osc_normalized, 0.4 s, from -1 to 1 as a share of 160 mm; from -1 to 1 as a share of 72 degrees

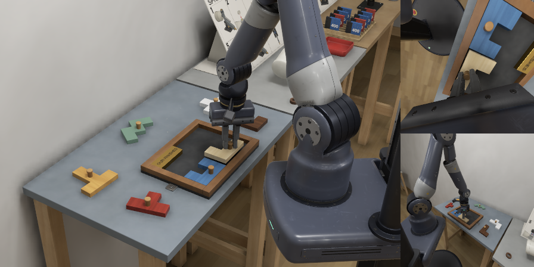R 232 -234 56, 0 -1 -100, 100 9 0, 14. Base. Camera 409 981 887, -7 -83 -55, -100 7 1

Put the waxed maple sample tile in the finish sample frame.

[0.000, 0.002, -0.046, 0.000, 0.000, 0.000, 0.99, 0.000, 0.000, 0.000]
